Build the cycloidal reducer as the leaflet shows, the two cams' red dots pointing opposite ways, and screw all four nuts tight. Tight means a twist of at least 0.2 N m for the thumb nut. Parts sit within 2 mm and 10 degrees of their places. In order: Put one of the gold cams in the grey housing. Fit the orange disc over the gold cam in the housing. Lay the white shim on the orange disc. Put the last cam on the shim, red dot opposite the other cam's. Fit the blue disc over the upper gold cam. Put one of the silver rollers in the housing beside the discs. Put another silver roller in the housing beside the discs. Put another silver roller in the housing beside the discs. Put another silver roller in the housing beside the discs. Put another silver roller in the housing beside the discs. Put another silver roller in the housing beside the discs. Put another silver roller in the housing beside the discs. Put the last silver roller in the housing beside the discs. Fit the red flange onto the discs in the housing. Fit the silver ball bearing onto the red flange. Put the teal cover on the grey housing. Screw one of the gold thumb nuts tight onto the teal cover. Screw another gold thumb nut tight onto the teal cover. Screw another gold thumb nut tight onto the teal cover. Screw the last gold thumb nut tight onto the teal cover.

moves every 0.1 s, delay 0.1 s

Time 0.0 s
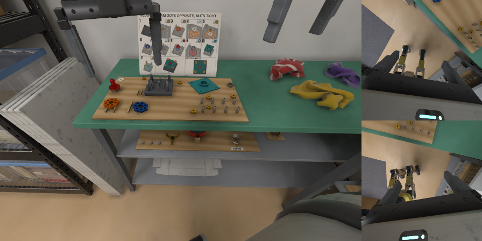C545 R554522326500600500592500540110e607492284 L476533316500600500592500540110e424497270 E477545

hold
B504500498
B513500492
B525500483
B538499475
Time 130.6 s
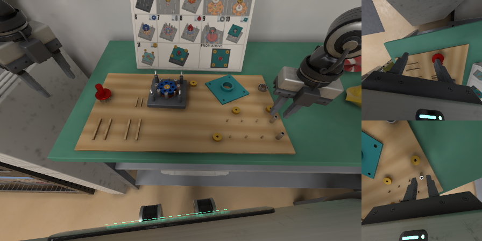C556 R569586312500600500595500469024e625526266 L420569321500600500543500590067e380518261 E494556

R500507500
R500505500
R500504500
hold
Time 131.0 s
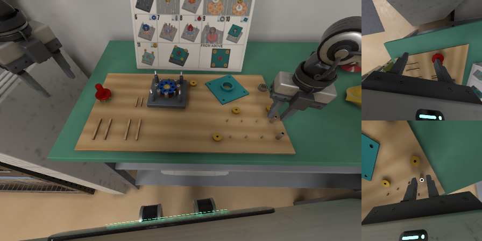C556 R569589312500600500595500468024e625527267 L420569321500600500543500590067e380518261 E494556

R500501500
R500500500500500500476
hold
hold
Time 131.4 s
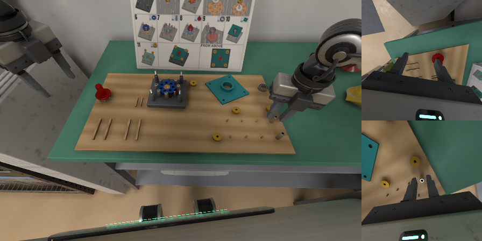C556 R569590312500600500595500468019e625527267 L420569321500600500543500590067e380518261 E494556

hold
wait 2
R500493500
R499483500
R494470503e497490505
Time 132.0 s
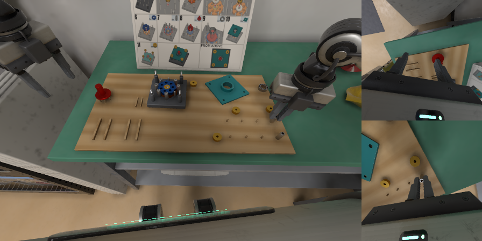C556 R569589312500600500595500468010e625527267 L420569321500600500543500590067e380518261 E494556

R487463507500501500500e494487514
R474469512e486484528
R462480517499501500500e478485540
R454490522500502500500
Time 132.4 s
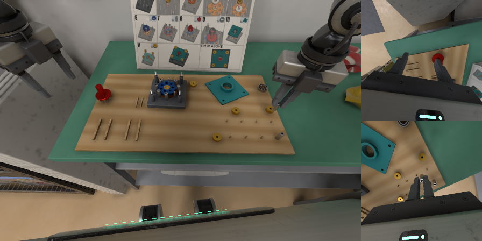C556 R565577314500600501595500468010e622522273 L420569321500600500543500590067e380518261 E494556

R450497524
R449501524500502500500
R448500524500502500500
R448500524501502501500
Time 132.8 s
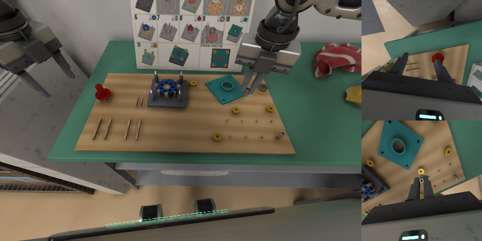C556 R542573324501600500594499465010e607517293 L420569321499600500543500590067e380518261 E494556

R449500524501502501500
R449501524501503501500
R449500525e449496523
R449500525501502500500
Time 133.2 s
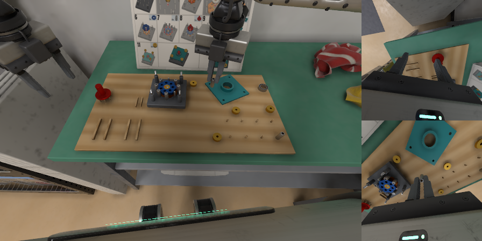C556 R520573334500600499592500462010e586517306 L420569321499600500543500590067e380518261 E494556

R450500524501502500500
R452503523
R457505521501502501500
R469509516
